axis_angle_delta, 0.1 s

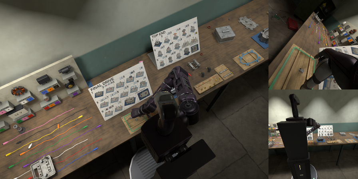R 335 -5 69, 16 -5 -99, 32 95 0, 60, tips 13 -11 103, 13 87 104, 5 37 62, -8 34 56, -18 32 50. Base. Camera -127 202 1407, 43 -20 -88, -51 -86 -5

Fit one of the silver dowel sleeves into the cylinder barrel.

position: -0.2 -0.1 -0.5; rotation: -0.37 -0.92 0.12 4.3; gripper: 5.4; thumb: 0.0 0.8 0.0; index: 0.0 -0.7 0.0; middle: 0.0 0.0 0.0; ring: 0.0 0.0 0.0; little: 0.0 0.0 0.0
base: 0.0 0.0 0.0
